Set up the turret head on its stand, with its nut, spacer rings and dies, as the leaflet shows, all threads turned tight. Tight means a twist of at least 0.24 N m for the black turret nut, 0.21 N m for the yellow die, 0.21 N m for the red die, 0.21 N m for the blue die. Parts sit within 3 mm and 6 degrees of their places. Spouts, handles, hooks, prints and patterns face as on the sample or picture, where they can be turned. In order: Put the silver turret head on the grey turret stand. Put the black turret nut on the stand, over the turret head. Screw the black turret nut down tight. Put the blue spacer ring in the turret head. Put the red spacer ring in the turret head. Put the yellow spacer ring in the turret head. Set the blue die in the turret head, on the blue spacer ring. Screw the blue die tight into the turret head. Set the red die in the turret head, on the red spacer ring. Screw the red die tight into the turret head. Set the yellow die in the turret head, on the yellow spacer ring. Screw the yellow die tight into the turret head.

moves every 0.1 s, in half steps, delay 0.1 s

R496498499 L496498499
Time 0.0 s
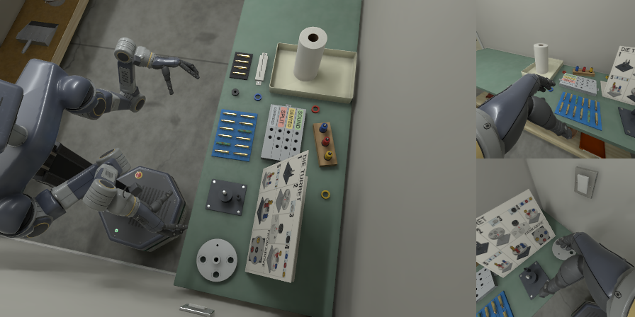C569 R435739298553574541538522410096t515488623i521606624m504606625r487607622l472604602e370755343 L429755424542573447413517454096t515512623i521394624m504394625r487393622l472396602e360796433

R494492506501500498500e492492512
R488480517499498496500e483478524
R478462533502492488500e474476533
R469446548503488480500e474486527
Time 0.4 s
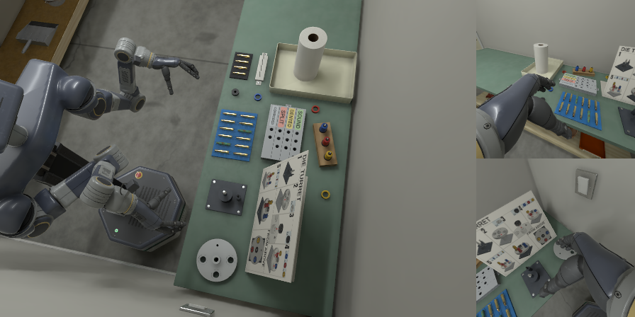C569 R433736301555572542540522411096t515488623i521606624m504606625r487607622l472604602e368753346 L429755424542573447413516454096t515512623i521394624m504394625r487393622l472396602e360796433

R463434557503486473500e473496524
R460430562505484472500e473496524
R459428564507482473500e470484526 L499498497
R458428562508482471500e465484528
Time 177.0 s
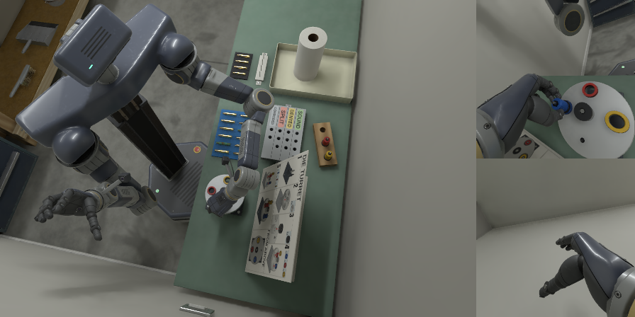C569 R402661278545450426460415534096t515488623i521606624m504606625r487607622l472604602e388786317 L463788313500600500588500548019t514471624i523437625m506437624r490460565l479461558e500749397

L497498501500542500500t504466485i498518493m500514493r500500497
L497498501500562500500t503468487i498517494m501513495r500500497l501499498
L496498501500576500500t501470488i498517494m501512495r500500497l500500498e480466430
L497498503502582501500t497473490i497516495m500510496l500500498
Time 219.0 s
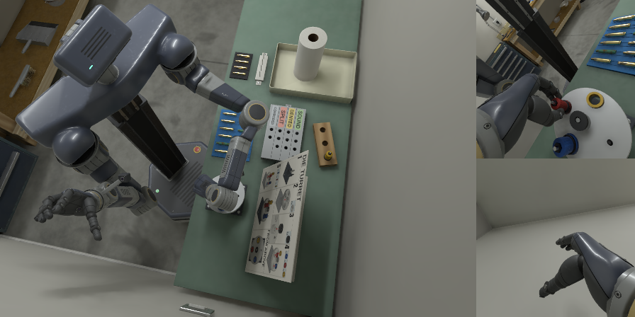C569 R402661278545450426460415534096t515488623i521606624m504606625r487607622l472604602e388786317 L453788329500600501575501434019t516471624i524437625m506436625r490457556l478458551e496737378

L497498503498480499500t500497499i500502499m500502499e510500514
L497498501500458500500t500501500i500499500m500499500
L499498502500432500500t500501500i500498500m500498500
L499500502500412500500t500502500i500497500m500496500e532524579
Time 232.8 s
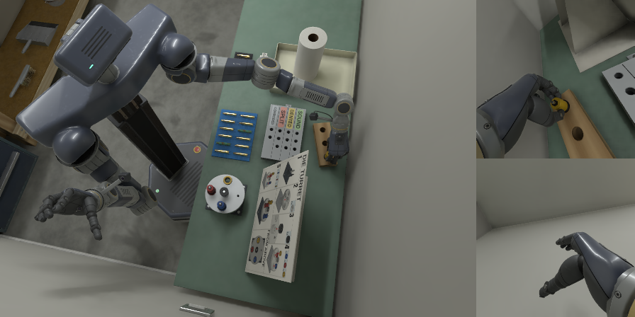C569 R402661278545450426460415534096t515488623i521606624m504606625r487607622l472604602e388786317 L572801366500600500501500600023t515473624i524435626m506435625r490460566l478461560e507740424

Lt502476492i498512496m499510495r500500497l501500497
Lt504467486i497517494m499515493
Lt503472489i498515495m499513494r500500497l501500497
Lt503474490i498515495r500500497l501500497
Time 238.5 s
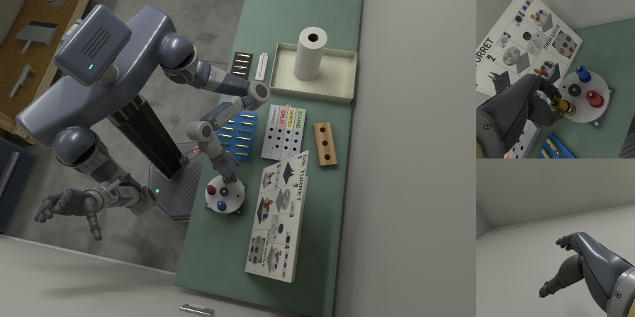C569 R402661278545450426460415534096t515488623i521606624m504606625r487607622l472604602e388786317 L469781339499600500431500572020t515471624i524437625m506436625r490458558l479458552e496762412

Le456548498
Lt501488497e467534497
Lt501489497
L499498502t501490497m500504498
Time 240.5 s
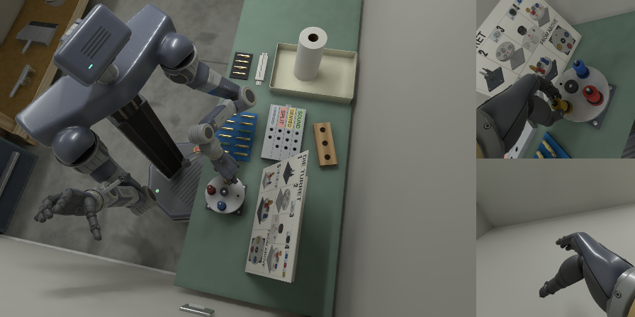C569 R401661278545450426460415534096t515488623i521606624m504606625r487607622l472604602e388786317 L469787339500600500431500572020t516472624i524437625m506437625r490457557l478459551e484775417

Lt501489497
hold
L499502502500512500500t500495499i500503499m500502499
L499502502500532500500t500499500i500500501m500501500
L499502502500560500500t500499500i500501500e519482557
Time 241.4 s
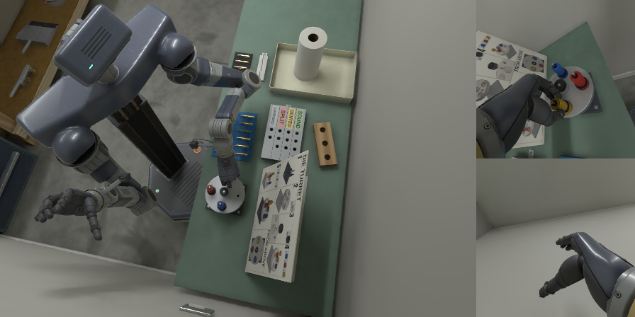C569 R402661278545450426460415534096t515488623i521606624m504606625r487607622l472604602e388786317 L469788339501600501496499600022t516473625i524436626m506436626r490457556l478459551e490769431

L497498501499604502500t500498499i499502499
L497498501499606502500t499498499m500501499
L497498501499606502500t499497499i499503499
L497498501500604500500
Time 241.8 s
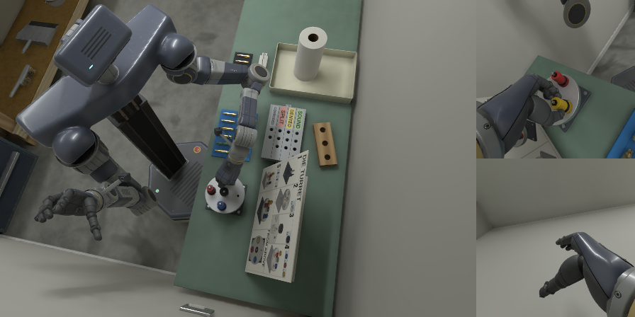C569 R402661278545450426460415534096t515488623i521606624m504606625r487607622l472604602e388786317 L469788339501600501569499573022t516472624i524435626m506436626r490457556l478459551e498759430

L497498501500604500500t500496499m500503499r500503509l501502508
L499498502500604500500t501492498i500506498m500505498r500502508l501502506e517458408
L499498502500604500500t501488497i499508498m500507498r500500503l501501502
L499498502500592500500t501488497r500500497e502460414
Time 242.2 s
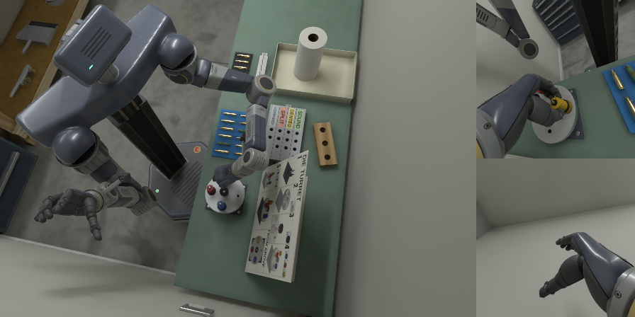C569 R402661278545450426460415534096t515488623i521606624m504606625r487607622l472604602e388786317 L469788339501600500600499502020t515471624i524436626m507436625r490460564l479461557e503751412

L499498502500572500500r500500497e503454436
L499498502500532500500t501494499i500504499m500503499r499500500e506462470
L499498502500484500500t500501500i501500500m500500499r500500502l500500502
L501498504498442499500t500502500i500498500m500498500
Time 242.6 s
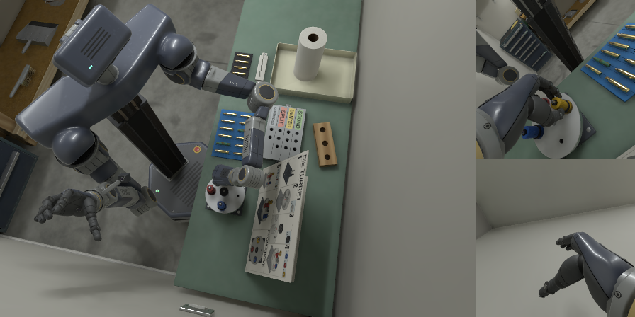C569 R401661278545450426460415534096t515488623i521606624m504606625r487607622l472604602e388786317 L469788339500600501593500463020t516472624i524436626m507437626r490459561l479460555e504742399

L499498504498412499500t500503500i499497500m500497500l500500501e507528585
L499500502500396500500t500503500i499496500m500496500
L499500502500392500500e493530601
L497498501498390499500t500501500i500497500m500497500r500500501l500500501
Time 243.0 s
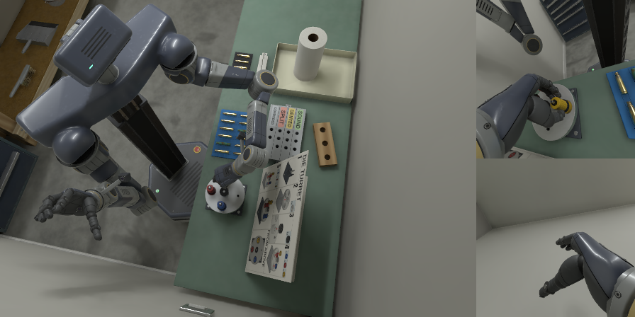C569 R402661278545450426460415534096t515488623i521606624m504606625r487607622l472604602e388786317 L469788339501600501595499530028t515475624i524432626m507433625r490459563l479461557e505747415

L497498501498390499500t500501500r500500502l500500502
L495498502499394502500e468542563
L496498501499398502500r500500502e464550538
L498500499500400500500l500500501
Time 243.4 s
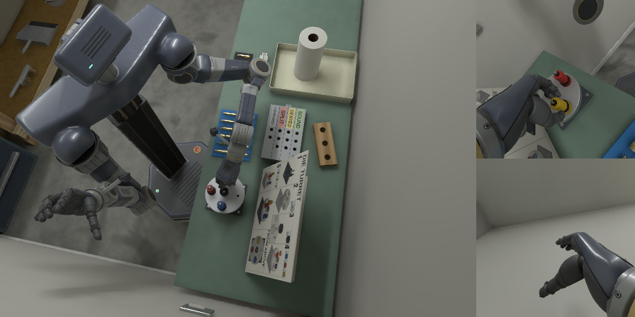C569 R401661278545450426460415534096t515488623i521606624m504606625r487607622l472604602e388786317 L469788339500600500543500590031t515476624i524430626m507431626r490459565l478461559e500755433

L500500500500398500500
L500498500500402500500t500496501i500506500m500506500
L500498500499420497500
L500500500501452498500t500495500
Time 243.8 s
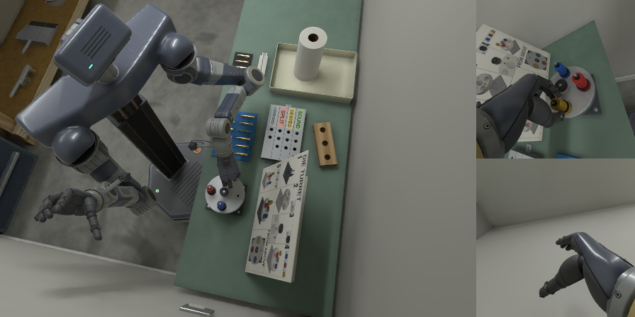C569 R402661278545450426460415534096t515488623i521606624m504606625r487607622l472604602e388786317 L469788339499600500471500596026t515474625i524433626m507434626r490459566l478461559e493765432

L499500502501500498500t500495499i500504499m499503499
L499502502503544499500t501491497i499505498m499504498r500500498l501500498
L499502502503578499500t501492498i499504499r500500497
L499500502502596501500t500492498m500504499l501500497
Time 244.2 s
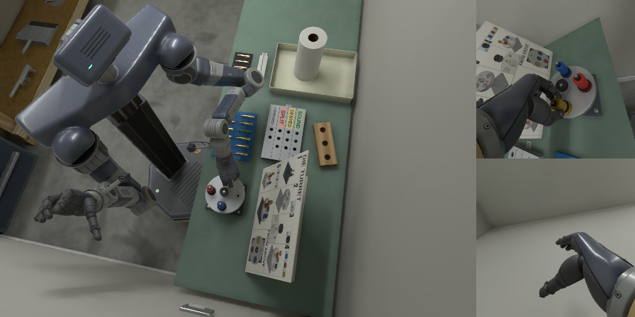C569 R401661278545450426460415534096t515488623i521606624m504606625r487607622l472604602e388786317 L469788339500600501481500598020t515472624i524437625m506436625r490459565l479461558e492766431

L501500503499600502500t500489498i499505499m500505499r500500497
L502500501499602502500t500488497i499507498m500506498r500500497l500500498
L500500500500604500500t499489497i499506498l500500498
L500500500500608500500t498492498i500505499m500504499r500500497l500499498
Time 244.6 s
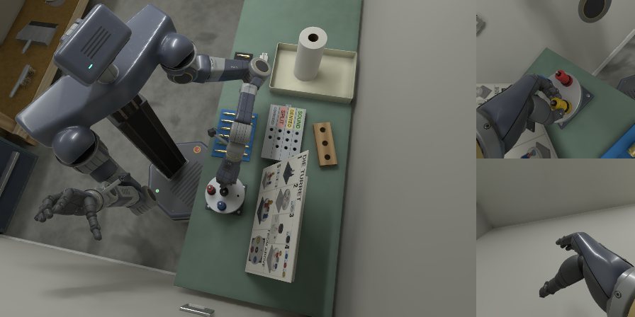C569 R401661278545450426460415534096t515488623i521606624m504606625r487607622l472604602e388786317 L469788339501600501554499584019t516471624i524437625m506436625r490460561l479461555e499755434

L500500500499610502500t498494498i500504499l500499498
L500500500499610502500i500503499m500503499r499499498l500499498
L500500500500610500500t498496499e512462396
L498500499501608498500r500499500l500500501
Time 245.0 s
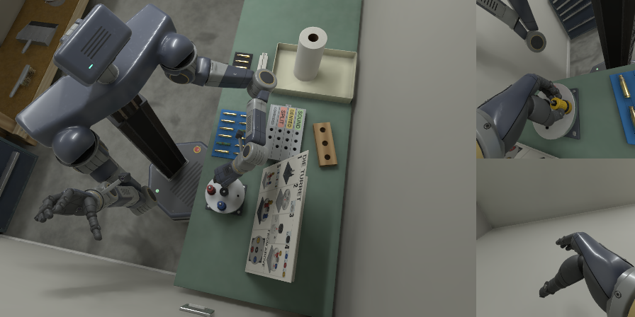C569 R402661278545450426460415534096t515488623i521606624m504606625r487607622l472604602e388786317 L469788339500600500599500517020t516471624i524437625m506436625r490459558l479459553e504749417

L498498499500590500500t498494499i499504499l500500501
L500498500502566501500t498492498i499505499m500504499r500499500l500499500e497462435
L499498502502538501500r500499498l500499498
hold
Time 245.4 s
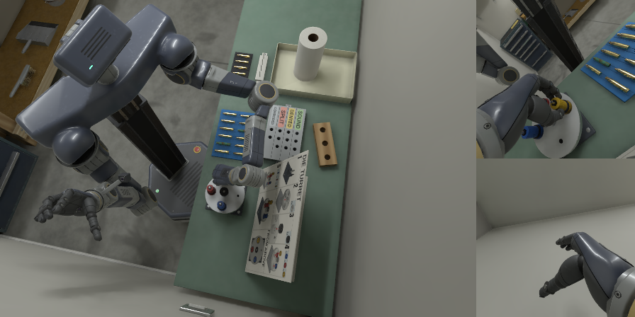C569 R402661278545450426460415534096t515488623i521606624m504606625r487607622l472604602e388786317 L469788339500600500591500459020t515471624i524437625m506436625r490458558l478459553e504741399

Lt499494499i499504499m500503499
Lt499496499i499503499m501502499r500500501l501501501
L498500499501498498500t500497499i499502499
L498500499499480497500t500499500i500501500m500501500l500500501
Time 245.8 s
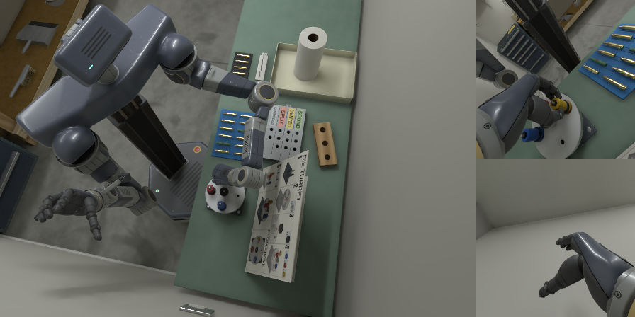C569 R402661278545450426460415534096t515488623i521606624m504606625r487607622l472604602e388786317 L469788339500600500590500456021t514472624i524437625m506436625r490458557l479459552e504740398

L497498501498456499500t500501500i501500500m499500500r500500499l500499499e507512541
L499500502500426500500t500502500i500499500m499498500
L499500502500402500500t500503500i500497500m500496500l500500499e505528590
L499498502498394499500t500504500i499496500m500495500
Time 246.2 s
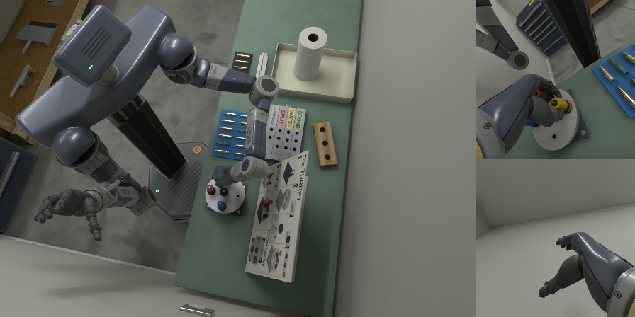C569 R401661278545450426460415534096t515488623i521606624m504606625r487607622l472604602e388786317 L469788339501600501600499498024t514474624i525435626m506435625r490458557l478458552e505743406

L499498504497392501500t500503500i500495500m500496500r500502502l500502502e491526600
L497500503499394502500t501501500r500503504l501502503
L497498501500396500500i500498500r500501506l501501506
L497498501500400500500e477528555
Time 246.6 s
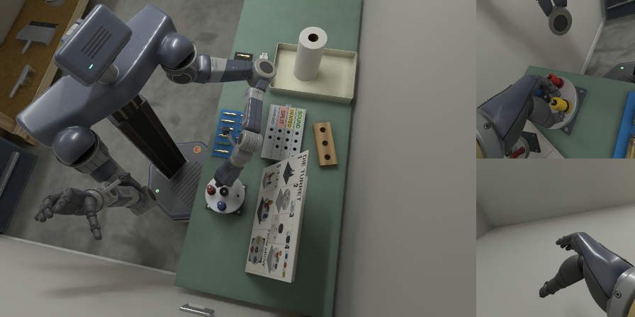C569 R402661278545450426460415534096t515488623i521606624m504606625r487607622l472604602e388786317 L469788339501600500570499572032t514477624i524430626m506430625r490460560l479460554e504749428

L497500501499404502500r500500503l500500503
L497500501500404500500r500500502l500500502
L498498499500404500500r500500502
L499498497498404499500
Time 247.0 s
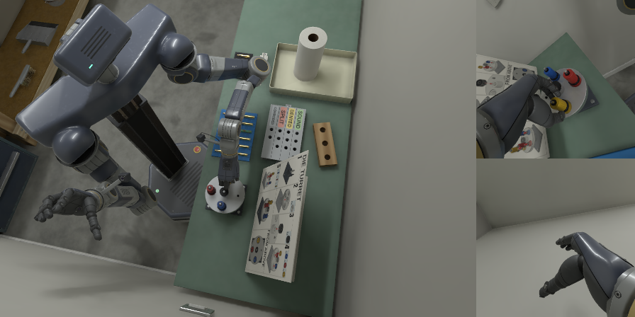C569 R402661278545450426460415534096t515488623i521606624m504606625r487607622l472604602e388786317 L469788339500600501503499600032t515476624i524430626m506430625r490460564l479460559e499755436

L501500498501398498500r500500501
L500500500501398498500t500495500i500506500m500505500
L499498502501416498500
L499500502503450499500t500495500i500505500m500505500
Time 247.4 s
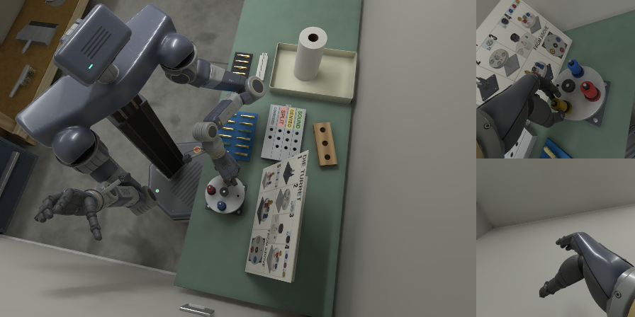C569 R402661278545450426460415534096t515488623i521606624m504606625r487607622l472604602e388786317 L469788339500600499435501576027t515474625i524433626m506433625r490460566l479460559e493766422

L499502502503500499500t500494499i499503499m500502499e506494496
L501502503503544499500t501487497i499506498m500505498r500499498l500500498e520478547
L501500504503580499500t502483495i499507498m500507497r500500497
L501500503500600500500i499506498l501500497e527452594
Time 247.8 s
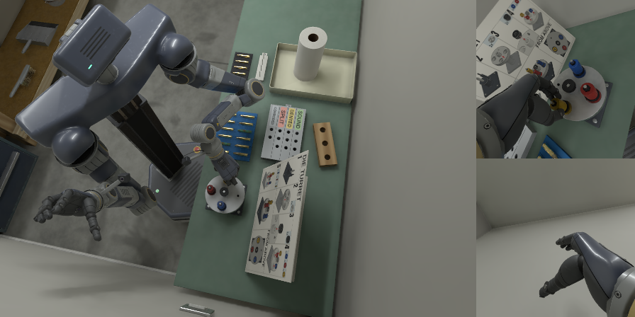C569 R401661278545450426460415534096t515488623i521606624m504606625r487607622l472604602e388786317 L468788339500600500443500582020t516471624i524437625m506436625r490459564l479460558e493766420

L501502503500604500500t500485495i499507498m500507497r500500497
L501500503500602500500t499486496m500507498r500500497l501499498
L500500500500600500500t498488496m500506498l500500498
L500500500499596502500t498488497i499507498r499500497l500500498
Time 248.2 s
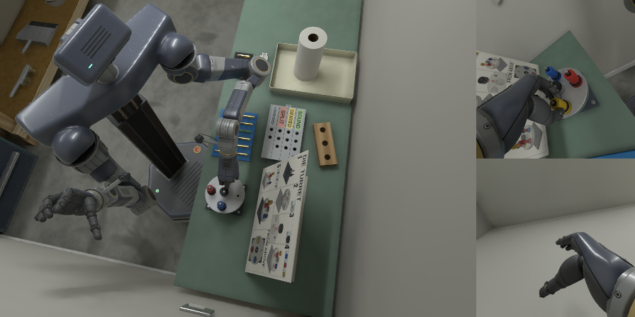C569 R402661278545450426460415534096t515488623i521606624m504606625r487607622l472604602e388786317 L469788339501600501517499599019t516470624i524437625m506436625r491460561l479460555e499755435

L502500501499598502500t499489497i499506499l500500498
L503500499499602502500t499489497i499505499m500505499r500499497l500499498
L501500498500606500500r500499498l500499498
L501500498500610500500t498491498m500504499
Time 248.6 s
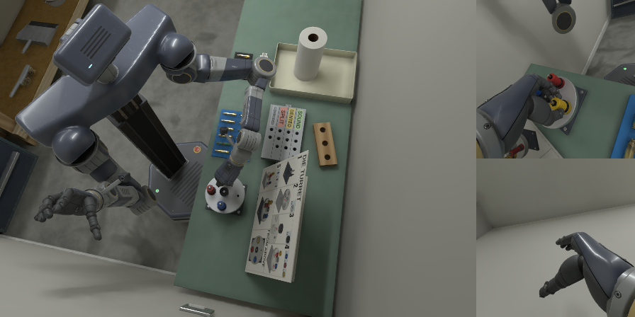C569 R401661278545450426460415534096t515488623i521606624m504606625r487607622l472604602e388786317 L469788339501600500580499560019t516470624i524437625m506436625r490459558l479459553e504748429

L501500498500610500500t498492498i499504499r500499499l500499499
L499500497500610500500t498493498i499503499m500503499e502466391
L499498497500596500500t498494498r500498499
L498498499501574503500t498495499i500503499m500502499r499499500
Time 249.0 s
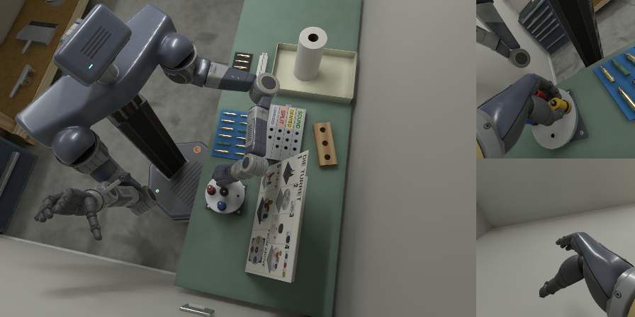C569 R402661278545450426460415534096t515488623i521606624m504606625r487607622l472604602e388786317 L469788339501600500599499483020t516471624i524437625m506436625r490458557l478458551e506743408

L498498499501532503500t499498500i500502500m500501500r500500501
L496498499500484500500t501500500i500500501m500501500r500501500e502500511
L498500499498440499500t500501500i500499500m500499500
L497500501498410499500t500503500i499498500m500497500e508524583
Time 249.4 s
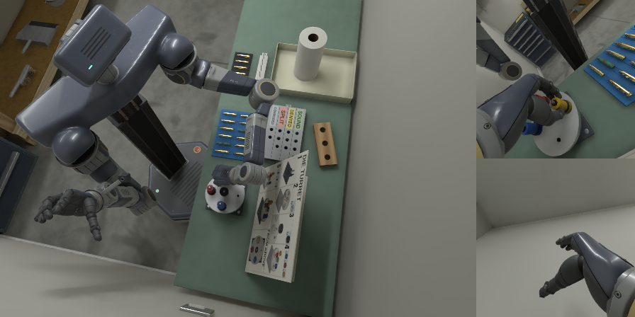C569 R401661278545450426460415534096t515488623i521606624m504606625r487607622l472604602e388786317 L469788339500600500597500475022t516472625i524436626m506435625r490458557l478458551e505741401

L499498504500396500500t500504500i499497499m500495500
L499498504500392500500i500496500e495526602
L497498501499392502500i500497500
L497498501499394502500i500498500r500501504l501502503
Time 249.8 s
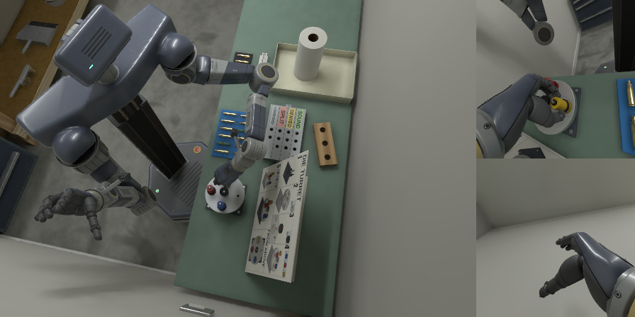C569 R402661278545450426460415534096t515488623i521606624m504606625r487607622l472604602e388786317 L469788339501600500586499551030t516476625i524432626m506430625r490458556l478458551e505746422

L498498499500400500500l500501503
L496498501500406500500r500501507l500502505e481524538
L496500501500408500500l500501504
L498500499500406500500t499500500r500500504l500500503
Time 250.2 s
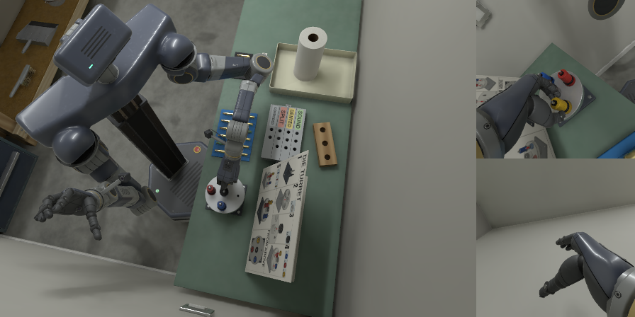C569 R402661278545450426460415534096t515488623i521606624m504606625r487607622l472604602e388786317 L469788339500600501528499596031t516476624i523431626m506430625r490460562l478460556e501751435

L500498500498404499500l500500502
L500498500499400497500r500500502
L501500498501396498500t500497500i500503500m500503500l501501502
L501500498500410500500t500494500i500506500m500505500
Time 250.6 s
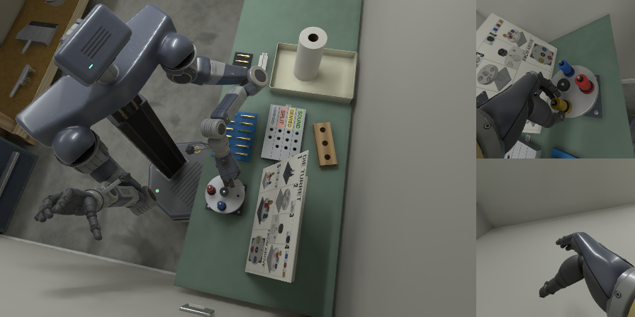C569 R402661278545450426460415534096t515488623i521606624m504606625r487607622l472604602e388786317 L469788339500600500455500590031t515476624i523431626m506430625r490460566l478461558e496761429

L499500502501432498500m500505500e482522424
L499500504503478499500t501493498i500503499m500503499
L499500502503528499500t502484495i499506498m500506497r500500497l500500498
L501500503503568499500i499506498l501500497e524470572
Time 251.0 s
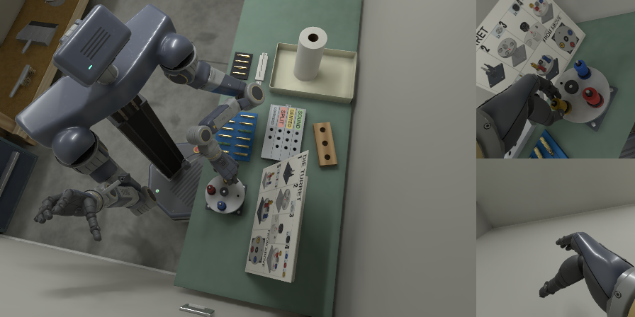C569 R401662278545450426460415534096t515488623i521606624m504606625r487607622l472604602e388786317 L468788339500600500429500570021t515471624i524436625m506435625r490460566l479461560e493767415

L501500503500596500500t501482495i499507498m500507497r500500497
L501500503500602500500t501480493i499509497m500508496r500500497l501499497
L500500500500600500500t500479493i499510497m500510497r500500497
L500500500500596500500t500481494r500500497l500500498
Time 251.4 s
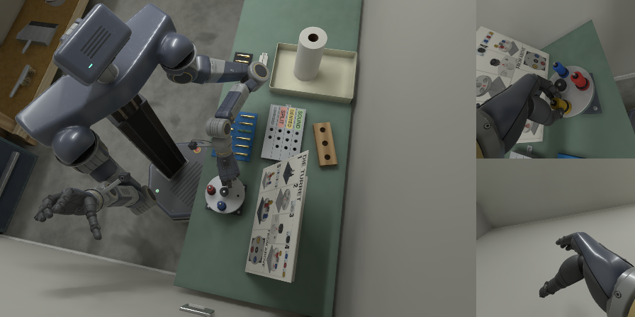C569 R401661278545450426460415534096t515488623i521606624m504606625r487607622l472604602e388786317 L469788339500600501490499599019t516469624i524437625m506435624r490460562l479461556e497758432

L502500501500594500500t500482494i498509497m499509497r500500497l500500498
L501500498499596502500t500484495i499507498m499508497l500500498
L501500498499600502500t499486496i499506498m500507497r500499497l500499498
L501500498499604502500t499487496m500506498l500499498
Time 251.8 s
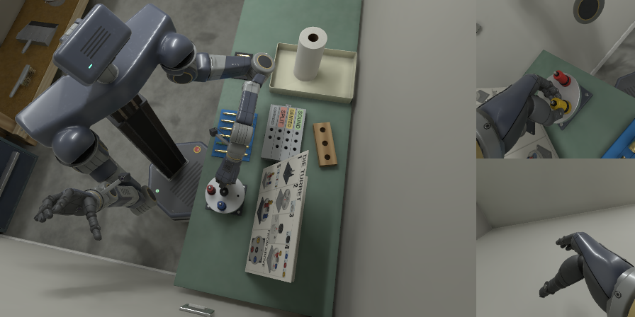C569 R401661278545450426460415534096t515488623i521606624m504606625r487607622l472604602e388786317 L469788339501600501559499581019t516470624i524437625m506436625r491460559l479460553e503748434

L501500498500608500500m500505498
L501498498500610500500t499488497i499505499r499499499l500499499e511476400
L499498497500610500500m500506498
L498498499500606500500t499487496i499507498r499499499l500499499e498468396
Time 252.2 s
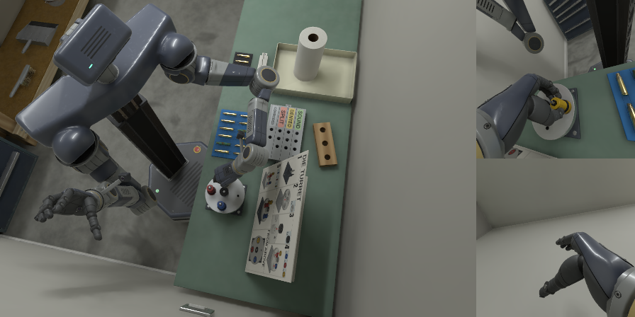C569 R402661278545450426460415534096t515488623i521606624m504606625r487607622l472604602e388786317 L469788339501600500599499513019t516470624i524436625m506435625r490459557l479459551e506744417

L496498499502586501500
L496498499502560501500t498488496i499506498r500498499
L496498499499532502500
hold
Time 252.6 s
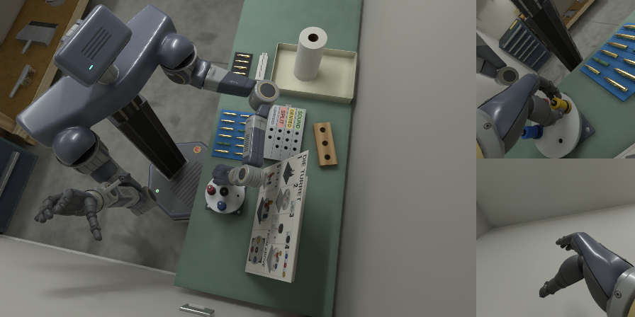C569 R402661278545450426460415534096t515488623i521606624m504606625r487607622l472604602e388786317 L469788339500600500591500458019t515470624i524437625m506435625r490457556l478458551e505739399

L496498499500502500500
L496498499
L496498499500496500500t499490498i499504499m500505499
L496498499500476500500t500497500i500501500m500501500e506500521
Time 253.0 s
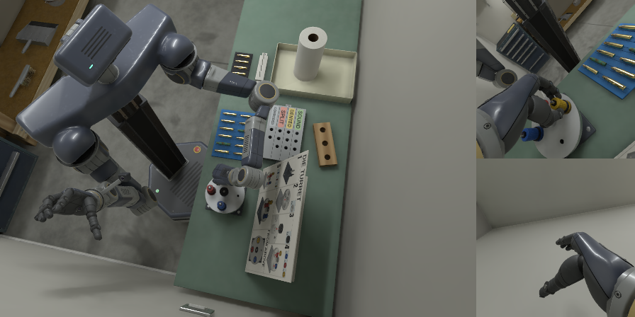C569 R402661278545450426460415534096t515488623i521606624m504606625r487607622l472604602e388786317 L469788339500600500590500457019t515470624i524437625m506435625r490457556l478458550e505739398

L496498499500450500500t500501500i500499500m500499500
L496498501500422500500t500502500i500498500m500498500
L497500501500400500500t500503500i500497500m500497500e506528595
L499498502497392501500t501503500i500497500m500497500
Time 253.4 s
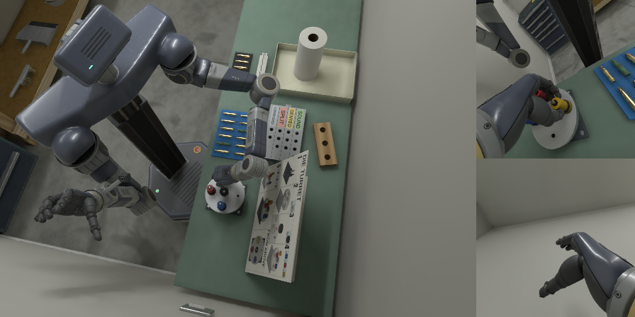C569 R402662278545450426460415534096t515488623i521606624m504606625r487607622l472604602e388786317 L469788339501600500600499502024t514473624i524435625m506434625r490457556l478458550e506742407

L499498504497392501500e493520601
L497498503500396500500t500502500i500498500m500499500r500502504l500501504
L497498501500400500500m500499500l500501503
L496498499499404502500i499498500m500499500r500502507l501502505e469546548
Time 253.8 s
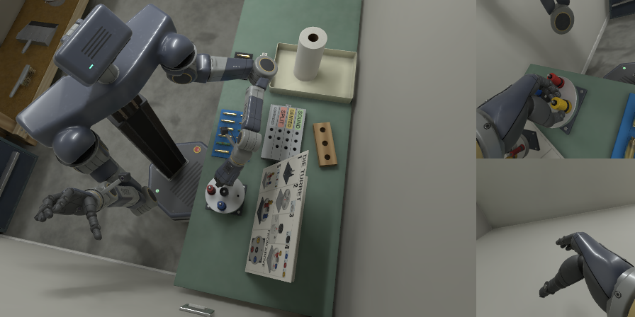C569 R402661278545450426460415534096t515488623i521606624m504606625r487607622l472604602e388786316 L469788339501600500568499574029t515475624i524432625m506431625r490458558l478459553e505746429

L496500499500406500500r500500504l500500503e462566525
L497500501500404500500r500500504l500500503
L500498500500400500500l500500503
L500498500501398498500r500500502l500500502
